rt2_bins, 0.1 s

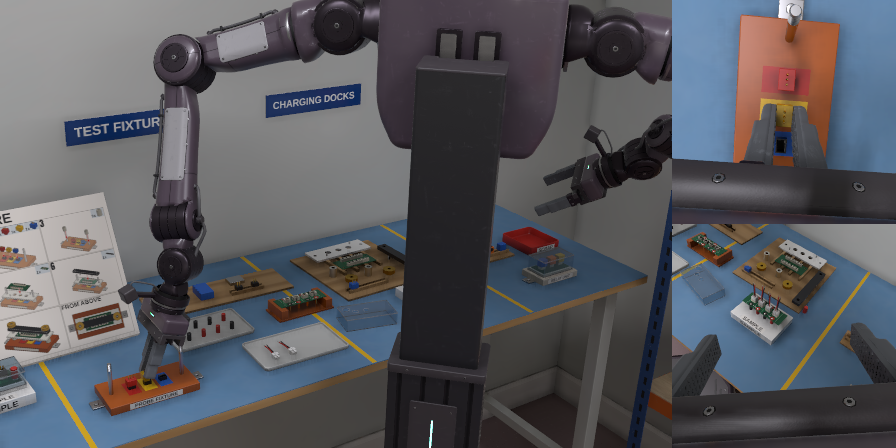R 348 -155 280, 21 83 -52, 97 -11 22, 110. L -151 523 46, -24 24 -94, 70 71 0, 13. Base. Camera -1461 -112 922, 90 20 -38, 23 -97 2

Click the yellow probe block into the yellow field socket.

0 128 128 128 128 128 128 0 129 127 125 128 128 128 239 128 128 128
